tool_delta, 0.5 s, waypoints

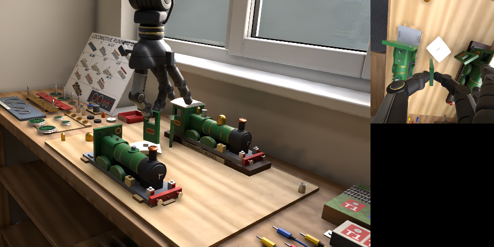R -67 246 876, 4 100 6, 60 -7 80, 3, tips 0 -16 175, 30 114 165, 0 11 177, -30 113 167. Camera 397, 2 30 95, 100 -7 0

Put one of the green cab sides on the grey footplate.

R588457450500499522497t500511496i500485510m500482492r500487508
